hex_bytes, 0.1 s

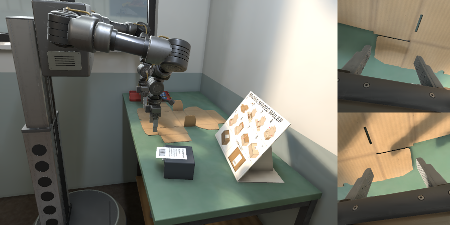R -47 516 1065, -2 100 6, 25 7 -97, 84. L -121 516 1348, 2 100 -6, 25 -6 -97, 84. Base. Camera 1407, 2 38 92, 100 -6 0

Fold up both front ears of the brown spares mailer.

7FD7FF8598008008003C37FA80285A8008008003BE800800800
